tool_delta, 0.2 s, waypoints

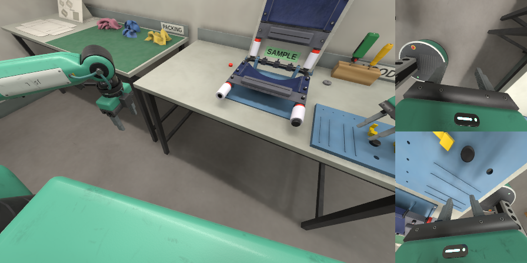R 591 404 330, -30 95 8, 22 15 -96, 42. L -258 398 382, 0 100 0, 27 0 96, 72. Base. Head 15 51. Camera 1292, 0 78 63, 100 0 0

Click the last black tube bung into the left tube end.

R545515493498479516500 L500500500 B500500500
